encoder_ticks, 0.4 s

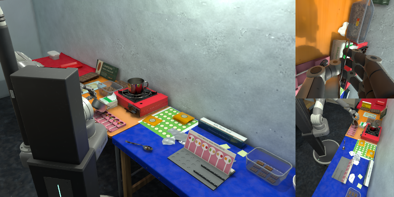R joints -71 64 -47 96 -40 34 96, 693 206 119, 64 -52 -56, 52 -24 82, 0, tips 0 -9 175, 30 4 177, 0 9 179, -30 -4 174. Torso joints 631. Base. Camera -798 -481 917, 87 17 -46, 19 -98 -1
1238,2771,1513,3137,1595,2439,3143,0,0,-9,175,30,4,177,0,9,179,-30,-4,174,631,0,0,2048

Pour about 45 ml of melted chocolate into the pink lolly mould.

1296,2719,1560,3127,1610,2444,3071,0,0,10,165,30,-6,173,0,-6,173,-30,-5,173,631,0,0,2048
